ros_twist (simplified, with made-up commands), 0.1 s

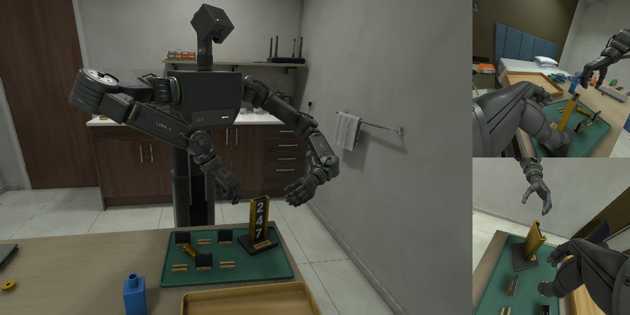R 434 -117 205, -17 4 -99, 78 62 -10, 37, tips 12 14 105, 20 64 105, 6 64 105, -8 34 54, -18 34 48. L 484 97 188, -50 -69 -52, -77 63 -9, 60, tips 13 -3 104, 18 -75 106, 3 -75 105, -10 -76 102, -24 -78 91. Base. Camera 1041 -480 598, -79 51 -34, 54 84 2

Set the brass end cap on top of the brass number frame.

right_twist: {linear: {x: -0.051, y: -0.194, z: -0.198}, angular: {x: -0.14, y: -0.30, z: 1.45}}
right_gripper: {position: 0.037}
right_thumb: {thumb_x: 0.000, thumb_y: 0.000, thumb_z: 0.000}
right_index: {index_x: 0.000, index_y: 0.000, index_z: 0.000}
right_middle: {middle_x: 0.000, middle_y: 0.000, middle_z: 0.000}
right_ring: {ring_x: 0.000, ring_y: 0.000, ring_z: 0.000}
right_little: {little_x: 0.000, little_y: 0.000, little_z: 0.000}
left_twist: {linear: {x: 0.000, y: 0.000, z: 0.000}, angular: {x: 0.00, y: 0.00, z: 0.00}}
left_gripper: {position: 0.060}
left_thumb: {thumb_x: 0.000, thumb_y: 0.000, thumb_z: 0.000}
left_index: {index_x: 0.000, index_y: 0.000, index_z: 0.000}
left_middle: {middle_x: 0.000, middle_y: 0.000, middle_z: 0.000}
left_ring: {ring_x: 0.000, ring_y: 0.000, ring_z: 0.000}
left_little: {little_x: 0.000, little_y: 0.000, little_z: 0.000}
cmd_vel: {linear: {x: 0.000, y: 0.000}, angular: {z: 0.00}}
